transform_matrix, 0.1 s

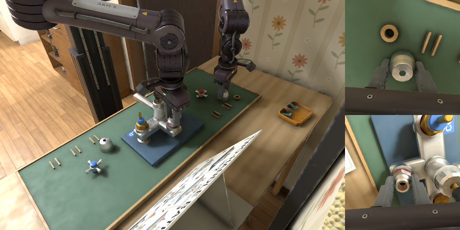R 520 10 111, 0 0 -100, -100 5 0, 29. L 470 312 37, 0 0 -100, 28 -96 0, 43. Base. Camera 934 -298 580, -60 45 -66, 62 78 -4
right matrix: -0.055 -0.998 -0.002 0.520 -0.998 0.055 -0.003 0.010 0.003 0.002 -1.000 0.111; gripper: 0.029
left matrix: 0.960 0.281 0.002 0.470 0.281 -0.960 -0.001 0.312 0.001 0.001 -1.000 0.037; gripper: 0.043
base: 0.000 0.000 0.000

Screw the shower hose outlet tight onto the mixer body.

right matrix: -0.502 -0.865 -0.004 0.520 -0.865 0.502 -0.002 0.009 0.004 0.003 -1.000 0.112; gripper: 0.001
left matrix: 0.960 0.281 0.002 0.470 0.281 -0.960 0.000 0.312 0.002 0.000 -1.000 0.037; gripper: 0.033
